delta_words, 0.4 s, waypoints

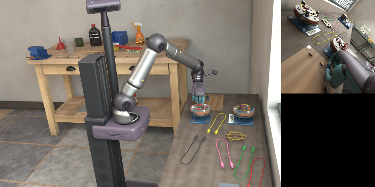R 271 813 1649, 0 100 0, -10 0 -99, 3, tips 18 34 106, 18 58 108, 6 44 67, -9 41 60, -21 40 55. Base. Camera 829, -4 39 92, 99 10 0

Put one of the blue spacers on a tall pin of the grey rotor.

R right 3 up 68 near 41 close 3t501503499i501496498m500500500r499501498l500501498 B500500500
